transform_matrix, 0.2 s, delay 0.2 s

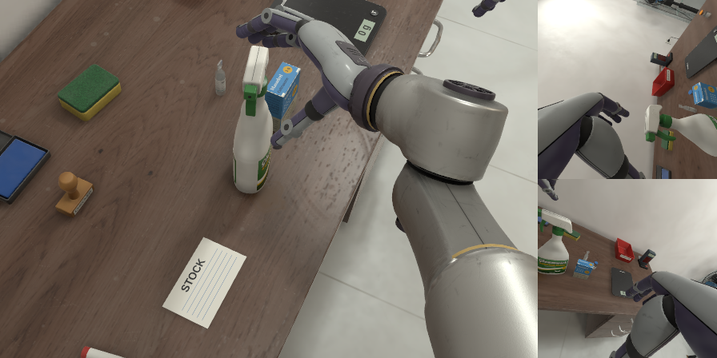R 577 -302 302, 0 0 -100, 100 0 0, 106, tips 16 -12 136, 28 115 137, 6 116 138, -18 116 134. L 675 35 312, 52 44 -73, -84 41 -36, 106, tips 17 12 136, 28 -115 137, 5 -116 138, -18 -116 134. Camera 321 328 843, 40 -34 -85, -58 -81 5
right matrix: 0.000 1.000 0.000 0.577 1.000 0.000 -0.001 -0.302 -0.001 0.000 -1.000 0.302; gripper: 0.106; thumb: 0.016 -0.012 0.136; index: 0.028 0.115 0.137; middle: 0.006 0.116 0.138; ring: -0.018 0.116 0.134
left matrix: -0.141 -0.841 0.522 0.675 -0.800 0.407 0.440 0.035 -0.583 -0.356 -0.731 0.312; gripper: 0.106; thumb: 0.017 0.012 0.136; index: 0.028 -0.115 0.137; middle: 0.005 -0.116 0.138; ring: -0.018 -0.116 0.134

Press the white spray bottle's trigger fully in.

right matrix: 0.000 1.000 0.000 0.577 1.000 0.000 0.000 -0.302 0.000 0.000 -1.000 0.302
left matrix: -0.129 -0.676 0.725 0.691 -0.687 0.588 0.427 -0.023 -0.715 -0.443 -0.540 0.278; middle: 0.006 -0.116 0.138
